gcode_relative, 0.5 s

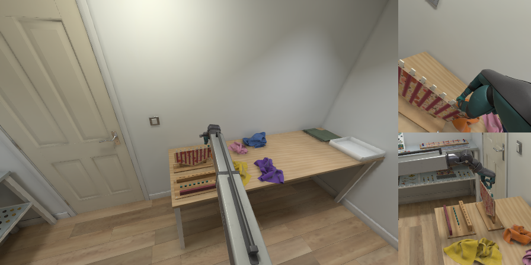R 901 -113 1058, 7 0 -100, 100 1 7, 0, tips 15 41 122, 17 58 121, 7 33 71, -8 29 64, -17 31 56. Base. Camera 42 150 1694, 83 -20 -51, -23 -97 0

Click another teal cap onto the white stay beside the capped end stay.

G91 G1 X5.1 Y0.5 Z-9.3
